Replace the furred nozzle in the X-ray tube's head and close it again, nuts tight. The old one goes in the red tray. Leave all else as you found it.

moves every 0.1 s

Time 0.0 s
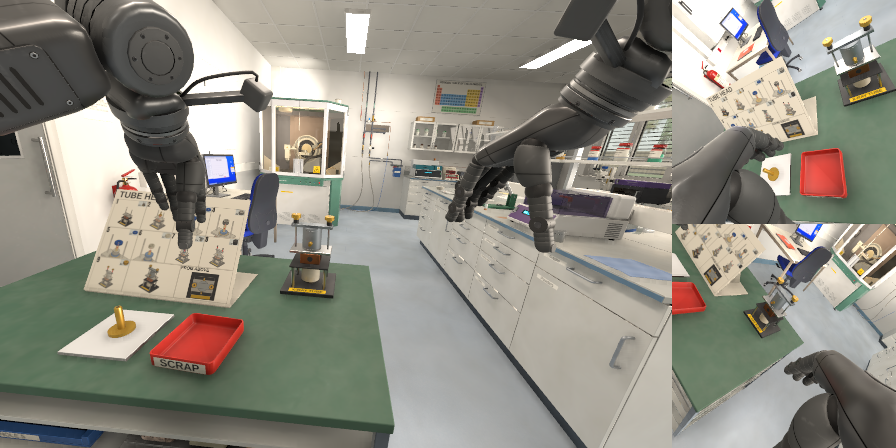C515 R549518324500600500464500593096t515488623i521606624m504606625r487607622l472604602e610508257 L450528337500600500535500406096t515512623i521394624m504394625r487393622l472396602e415517259 E478506

R499499498 L499499498
hold
Li501500500r500511501l500502501
Li502500500m501500500r500542494l502524507
Li502500500m502500500r502563467l506554496
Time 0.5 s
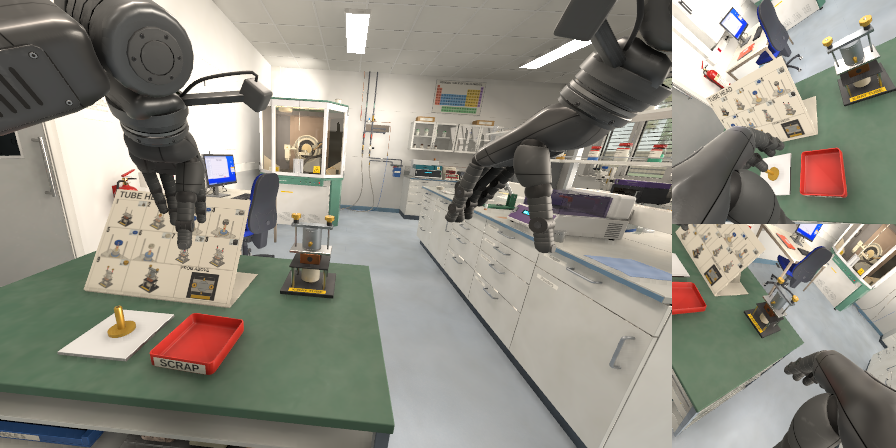C515 R549518324500600500464500593096t515488623i521606624m504606625r487607622l472604602e610508257 L450528337500600500535500406096t515512623i522395624m505394625r487424620l473411608e415517259 E478506

Lr503550448l507561468
Ll505538455
Ll501511465
Ll500500486
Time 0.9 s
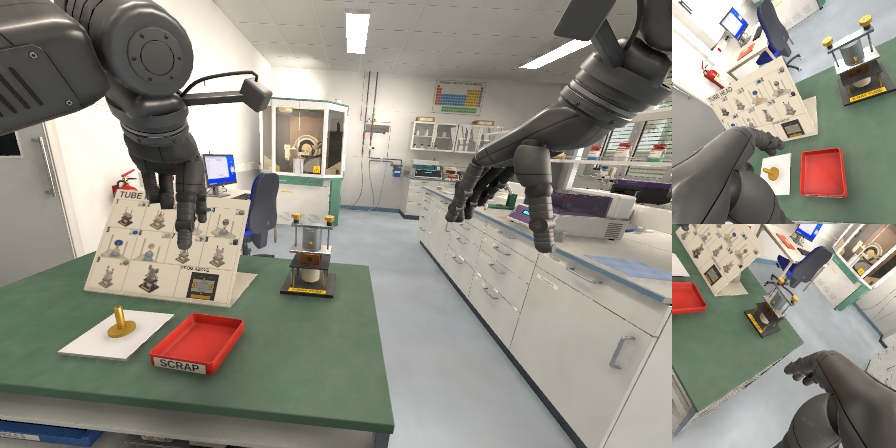C515 R549518324500600500464500593096t515488623i521606624m504606625r487607622l472604602e610508257 L450528337500600500535500406096t515512623i523394624m506394625r490460571l478462564e415517259 E478506

Lr500500495l501500495
Ll501499497
Ri501500500r500489501l500498501 Ll500499497
Ri502500500m501500500r500458494l502476507 Ll500499499
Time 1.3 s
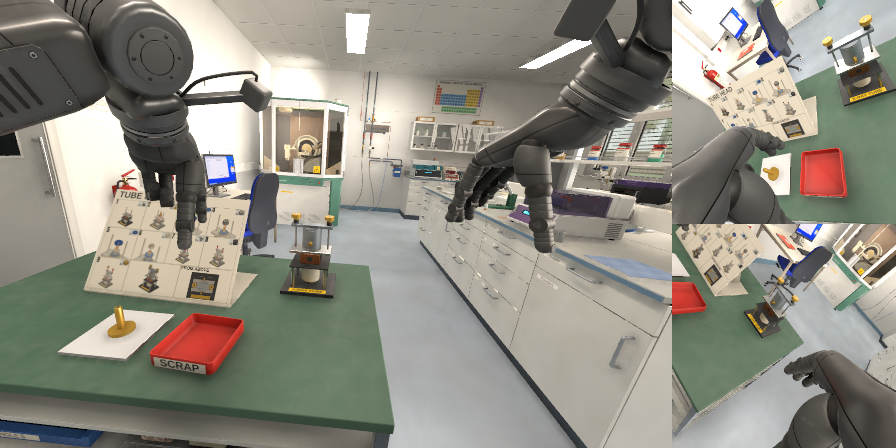C515 R549518324500600500464500593096t515488623i521606624m504606625r487604622l472604603e610508257 L450528337500600500535500406096t515512623i523394624m506394625r490460567l479461560e415517259 E478506

Ri502500500m502500500r502437467l506446496
Rm502500500r503450448l507439468
Rl505462455
Rl501489465
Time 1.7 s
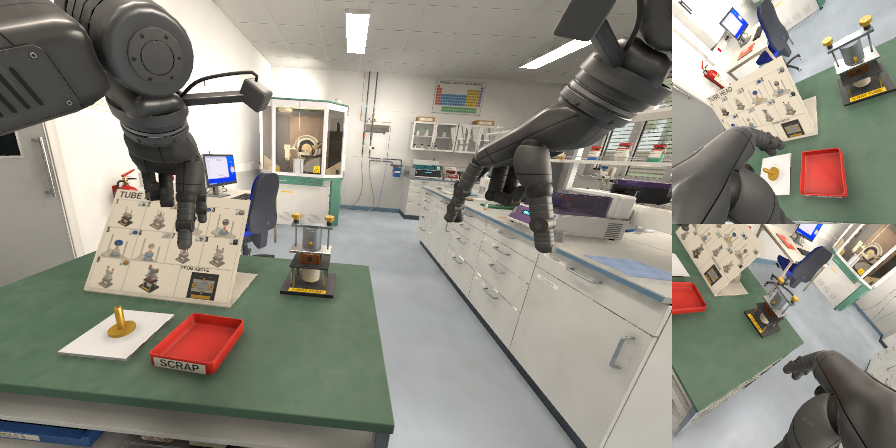C515 R549518324500600500465500593096t515488623i523606624m506606625r490540572l479537570e610508257 L450528337500600500535500406096t515512623i523394624m506394625r490460566l479461560e415517259 E478506

Rl500500486
Rr500501495l501500495
Rl501501497 B505500500
Rl500501497 B517500500
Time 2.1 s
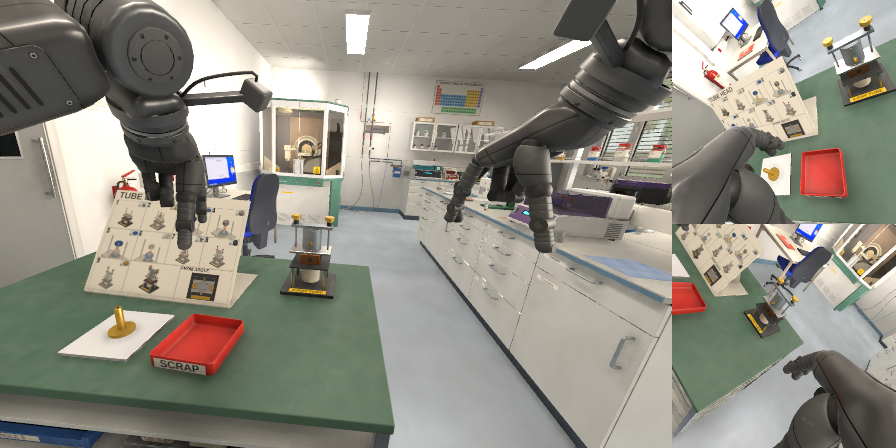C515 R549517324500600500464500593096t515488623i523606624m506606625r490540567l479538561e610508257 L450528337500600500535500406096t515512623i523394624m506394625r490460566l479461560e415517259 E478506

R499499501r500500499l500501499 B530500499
B536500499
B531500500
B518500500
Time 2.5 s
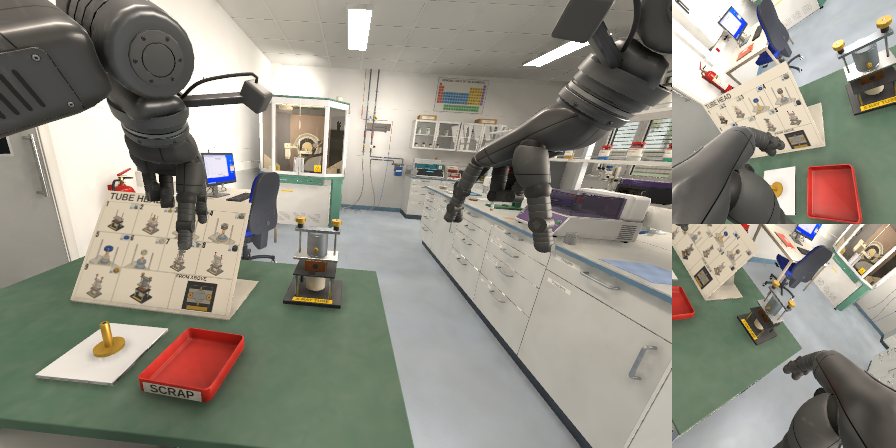C515 R549518324500600499465501594096t515488623i523606624m506606625r490540566l479539560e610507256 L450529337500600499535499406096t515512623i523394624m506394625r490460566l479461560e416517258 E478506

hold
hold
hold
hold
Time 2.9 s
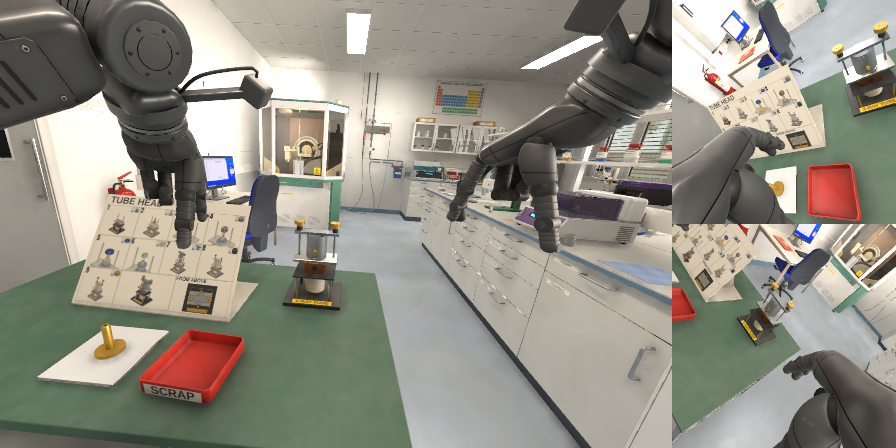C515 R549517323500600501464499593096t515488623i523606624m506606625r490540566l479539560e610508258 L450527336499600501535501406096t515512623i523394624m506394625r490460566l479461560e414517260 E478506

hold
hold
hold
hold
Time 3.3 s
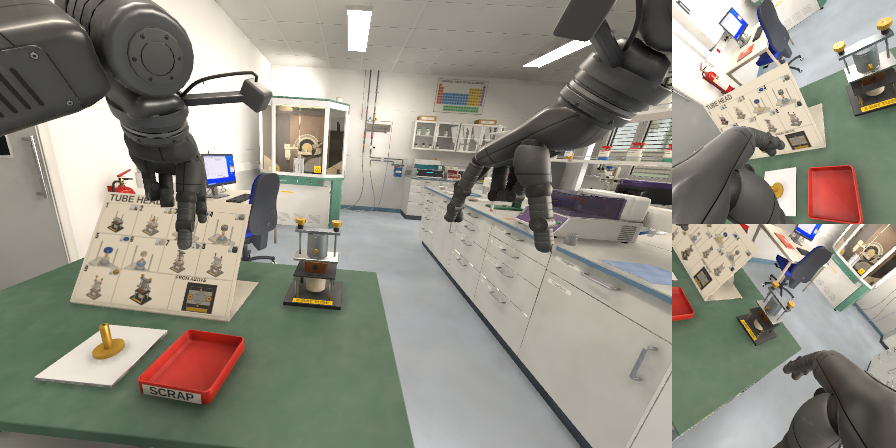C515 R549518324500600500465500593096t515488623i523606624m506606625r490540566l479539560e610508257 L450528337500600500535500406096t515512623i523394624m506394625r490460566l479461560e415517259 E478506

hold
hold
hold
L493505501t500496501i501507501m500504500
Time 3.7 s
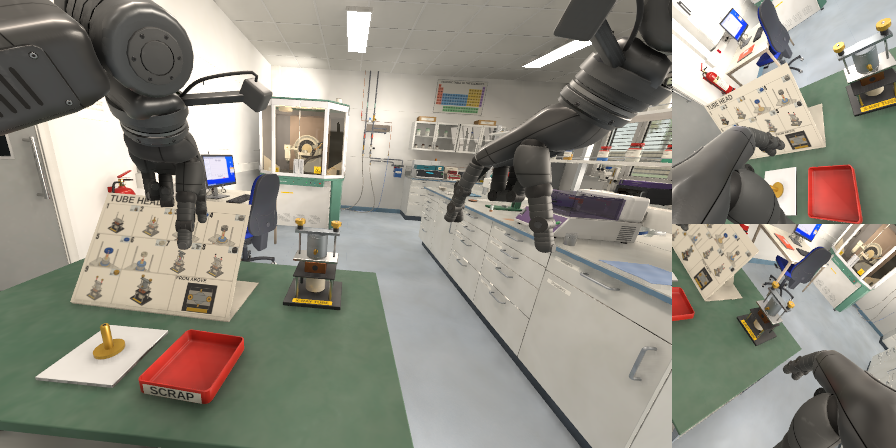C515 R549518324500600500464500593096t515488623i523606624m506606625r490540566l479539560e610508257 L450528337500600500535500406096t515512623i523395624m506394625r490460566l479461560e415517259 E478506

L485512503t500491501i501513501m500509500
L471524506500501500500t500489501i500514501m500512500
L458534510t500487500i500512500m500512500
L448543513500502500500t500488500i500511500m500512500
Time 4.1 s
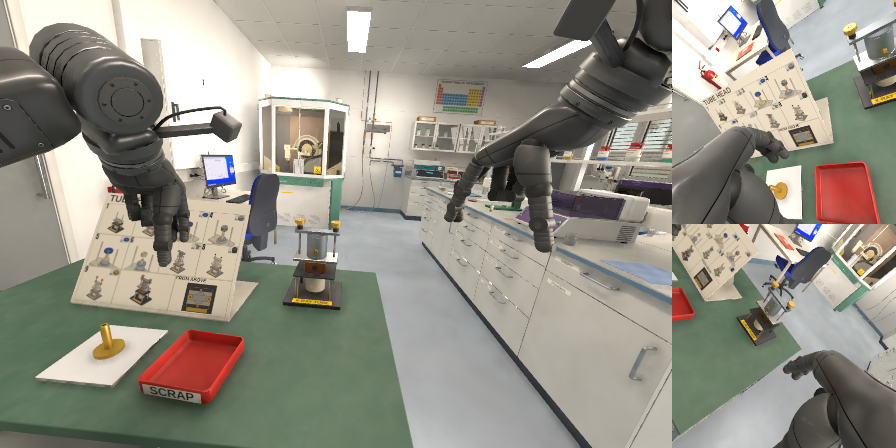C515 R549518324500600500464500593096t515488623i523606624m506606625r490540566l479539560e610508257 L441536340500600500535500406077t515500624i524410626m506406625r490460566l479461560e407523259 E478506

L443547516t500488500i500511500m500512500
L442549516501502500500t500487500i500511500m500512500e469532493
L441549516501503500500t500488500i500512500m500512500e473530492
L441549515t500490500i500511500m500512500
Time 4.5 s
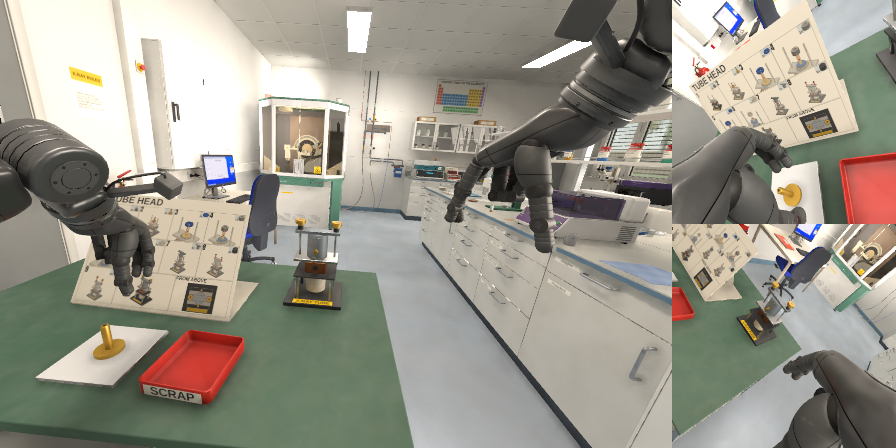C515 R549518324500600500464500593096t515488623i523606624m506606625r490540566l479539560e610508257 L416558347500600500531500405043t515483624i524427626m506424625r490460566l479461560e395535256 E478506

L441548515500502500500t500491500i500506500m500507500
L445547515500502500500t500498500i500503500m500505500
L452543513t500497500m500503500
L468535508501501500500t500497499i500503499m500502499l500500499
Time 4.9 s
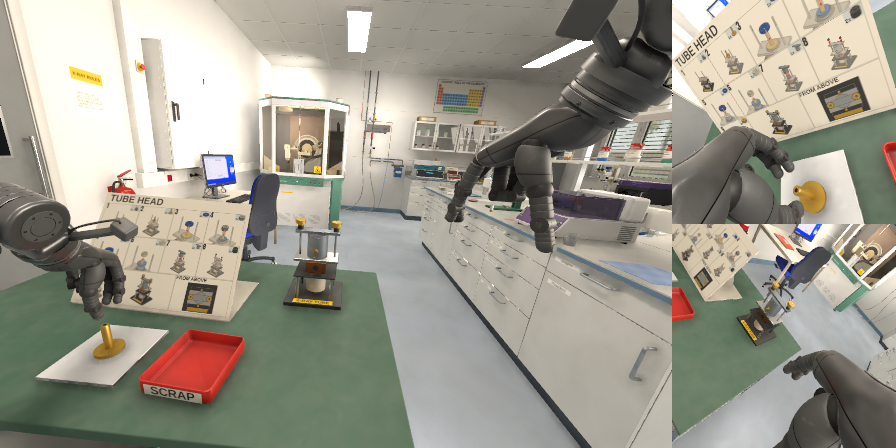C515 R550518324500600500464500593096t515488623i523606624m506606625r490540566l479539560e611508257 L396576353500600499529499404031t515477624i524432626m506430625r490460566l479461560e390547255 E478506

L484524503t501481495i499510497m500509497r500499498l500500498
L495512500t500498500i500501500m500501500r500499500l500500499
Lt501489497i499504499m500506498r500500498l500500499
Lt499508502i500494501m501496501r500500501l500500501
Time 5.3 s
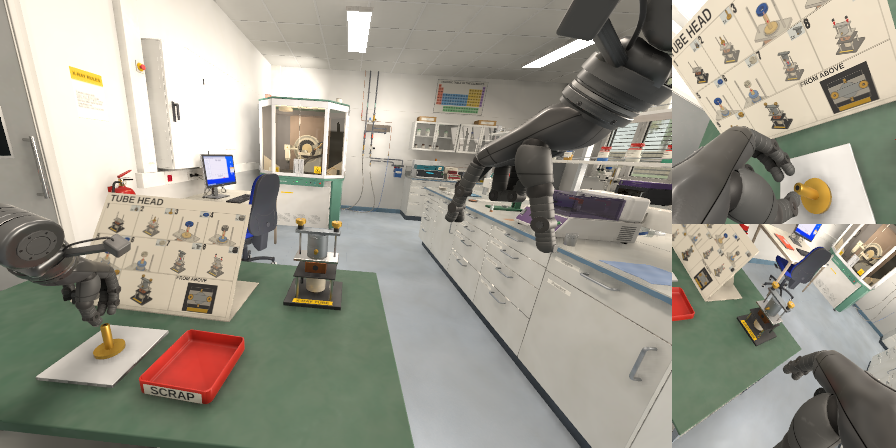C515 R550517324500600500464500593096t515488623i523606624m506606625r490540566l479539560e611508257 L394581354500600500528500404018t516468623i523436625m506435624r490460565l479461559e389551255 E478506

L500499499
Lm500496502
hold
hold
L500498498
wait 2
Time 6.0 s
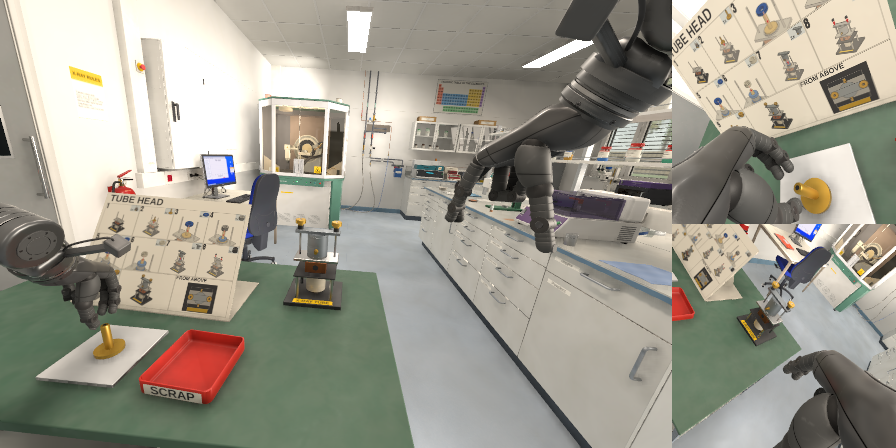C515 R550518324500600500464500593096t515488623i523606624m506606625r490540566l479539560e611508257 L394580354500600500529500404028t515475624i523432625m506432625r490460566l479461559e389551255 E478506

hold
L501505499t500498500i500501500m500502500
L501514500t501495499m500503499e498504498
L501526500t502482495i499508498m500509497r500500498l500500498
L501533500t500499500i501500500m500501500r499500500l501500500
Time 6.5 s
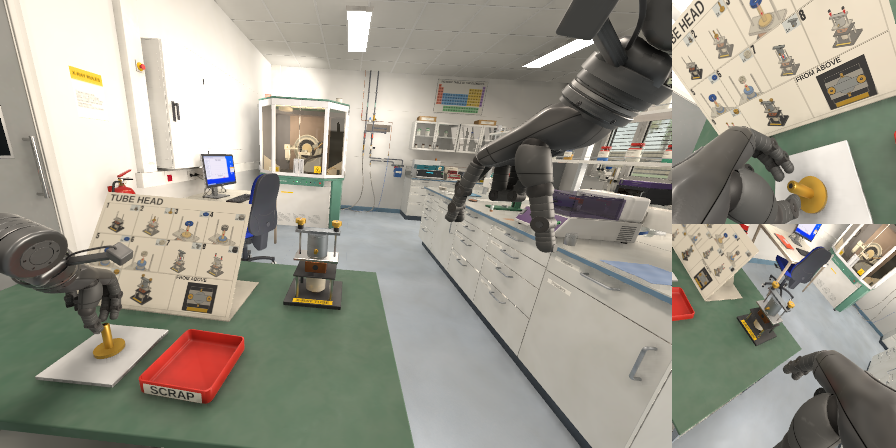C515 R550517324500600500465500593096t515488623i523606624m506606625r490540566l479539560e610508257 L394584354500600500529500404023t515471623i523433625m506434625r490460566l479461559e388552254 E478506

L501530499t501489497i500505499m500506498r500500498l500500499
L501523499t499509503i501497502m500496502r500500501l500500501
L500511499i500498501
Lm500495502
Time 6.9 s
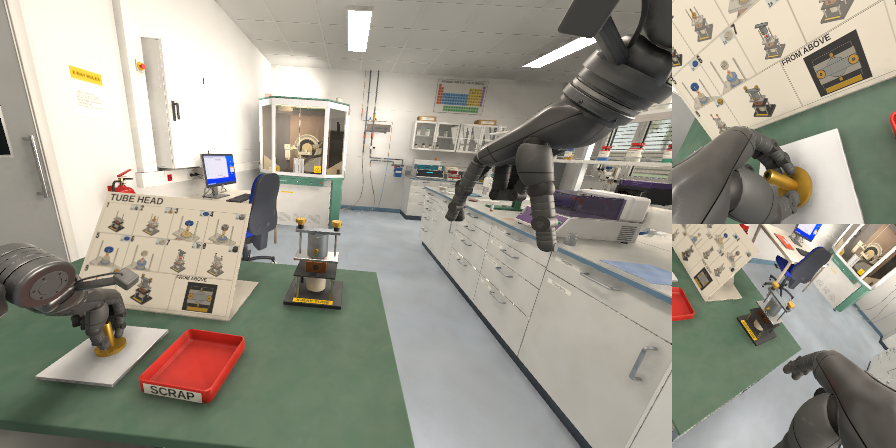C515 R550517324500600500464500593096t515488623i523606624m506606625r490540566l479539560e611508257 L395595354500600500529500404016t515467623i524435625m506437625r490460565l478461559e387557253 E478506

Lm500498500
hold
hold
L499499500
L499499502
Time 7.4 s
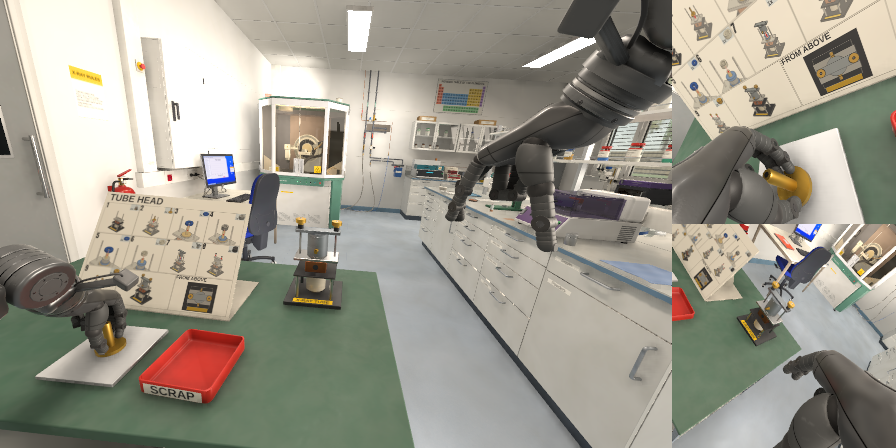C515 R550517324500600500464500593096t515488623i523606624m506606625r490540566l479539560e610508257 L394595354500600500529500404024t515473625i524434625m506434625r490460566l478461559e387557254 E478506

hold
hold
hold
Lt500496500i500503500m500502500
L500498499t500493500i500505500m500505500
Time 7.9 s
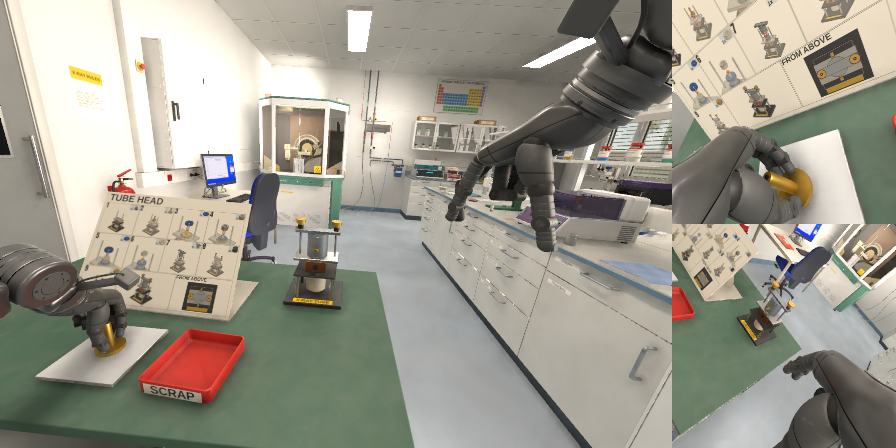C515 R550517324500600500465500593096t515488623i523606624m506606625r490540566l479539560e610508257 L394595355500600500529500404021t515471625i524435625m506435625r490460566l478461559e387557254 E478506

Li500505500
Lt500494500i500505500m500505500
Lt500495500i500505500m500505500
Lt500500499i500505500m500505500
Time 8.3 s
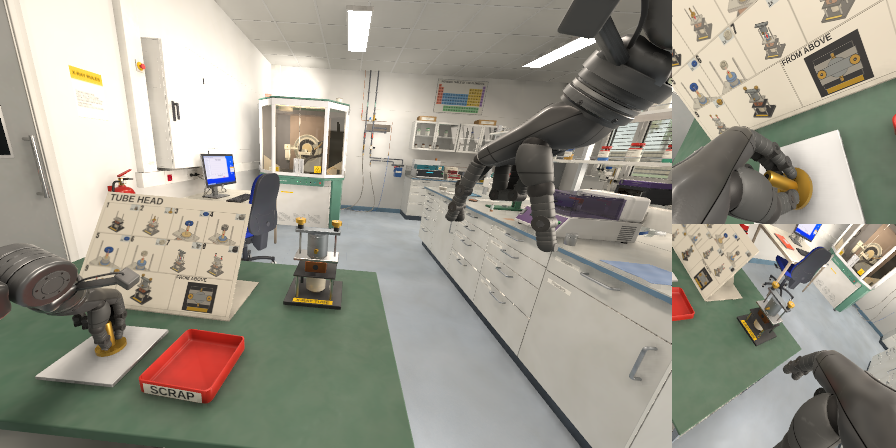C515 R550517324500600500464500593096t515488623i523606624m506606625r490540566l479539560e610508257 L394595355500600500529500404010t515465625i524441625m506440625r490460566l478461559e387557254 E478506

Li500505500m500505500
Lt500496499i500501499m500501499
Lt501489498i499502499m500501499r500500499l500500499
Lt502484496i499503498m500503498r500500497l501500497
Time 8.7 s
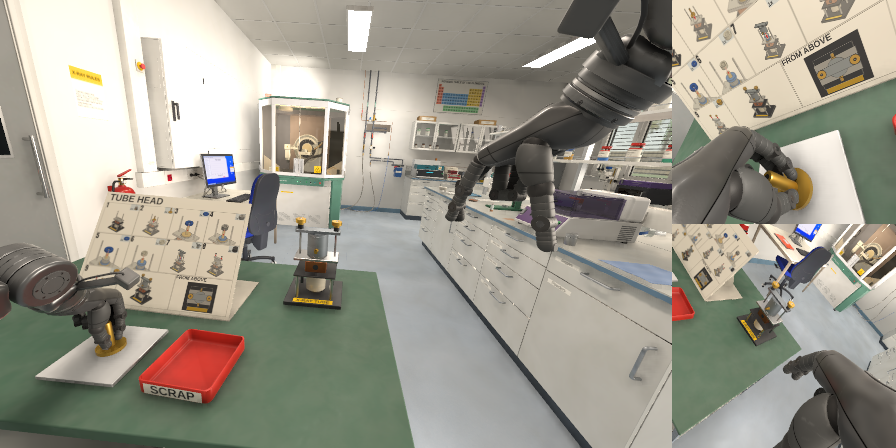C515 R550517324500600500465500593096t515488623i523606624m506606625r490540566l479539560e610508257 L394595355500600500529500404007t515464624i524442625m506441625r490460565l478461559e387557254 E478506

L500498499t502485495i499506498m500506497
L500494499t501489496i499506498m500506497r500500497l501499497
L501487499t501492498i499505499m500505498r500500497l501499498
L504475497i499505498l500500498
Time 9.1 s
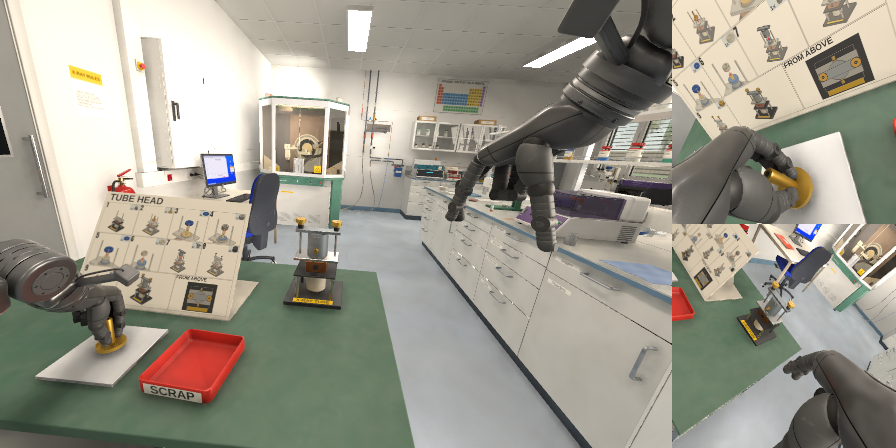C515 R550517323500600500465500593096t515488623i523606624m506606625r490540566l479539560e611508257 L394594355500600500529500404006t515462624i524442626m506442625r490460562l479460556e388556254 E478506

L508464495r500500497l500500498
L514455491t501491497l500500498e504476500
L519450489t501489496i498506498r500499497l500499498e505474499
L522449488t501488496m499505498l500499498e506473498
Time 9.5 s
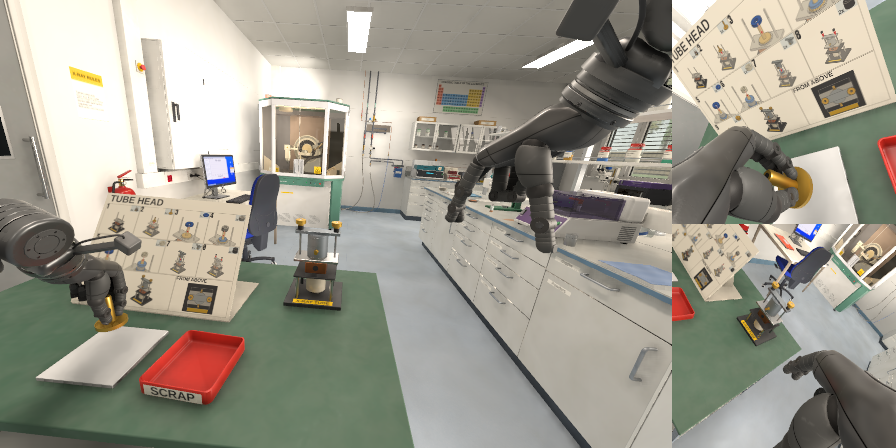C515 R550518324500600500464500593096t515488623i523606624m506606625r490540566l479539560e611508257 L400576352500600500529500404006t515462624i524442625m506442625r490459558l479460553e389549254 E478506

L523450488i498507498m499506497r500499498
L522449488l500499499
L522449488r499499499l500499499
L522450487
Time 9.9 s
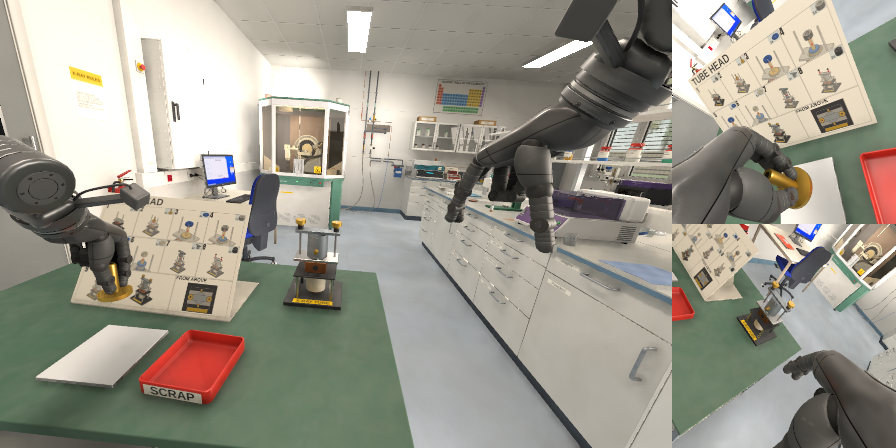C515 R550518324500600500464500593096t515488623i523606624m506606625r490540566l479539560e610508257 L407560348500600500529500404005t515462624i524442626m505443625r490459557l478458551e392539254 E478506

L522450487
L520454489r500499499e516474501
L517459490
L512470493
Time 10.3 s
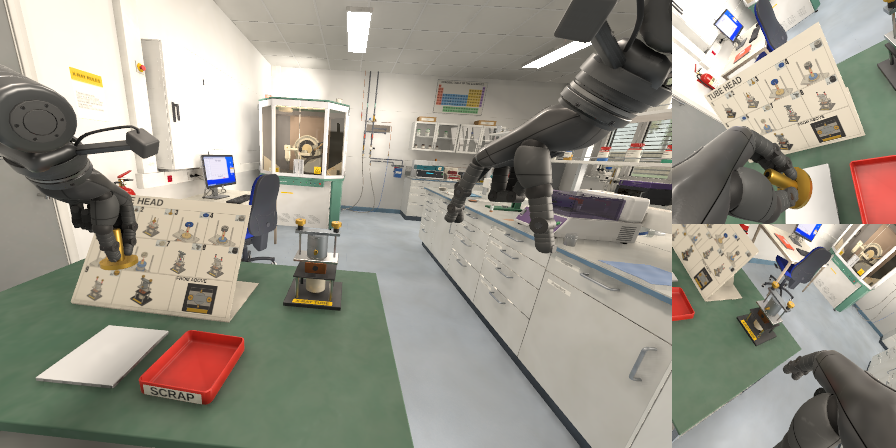C515 R549518324500600500464500593096t515488623i523606624m506606625r490540566l479539560e610508257 L415542344500600500529500404005t515462624i524442626m505443625r490458556l478458551e397530255 E478506

L507481495
L503490497
hold
hold
